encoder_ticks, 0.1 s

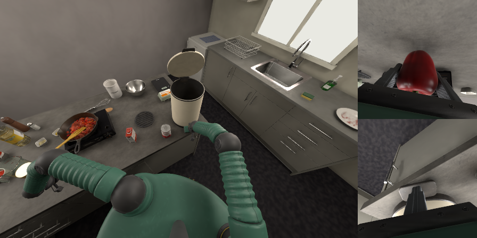R joints -22 75 18 67 -47 19 33, 600 150 930, 35 22 -91, -54 84 0, 0. L joints 91 80 -34 69 94 74 -139, 53 762 967, 66 28 -69, -38 92 1, 78. Torso joints 831. Base. Head 23 54. Camera 96 33 1808, 54 22 -81, 39 -92 0
1797,2903,2254,2812,1515,2260,2422,0,3081,2963,1664,2833,3113,2892,469,78,831,0,0,2048,2309,2667

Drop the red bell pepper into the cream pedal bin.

1799,2914,2260,2802,1516,2267,2414,0,3110,2945,1622,2857,3101,2950,447,75,829,0,0,2048,2309,2667
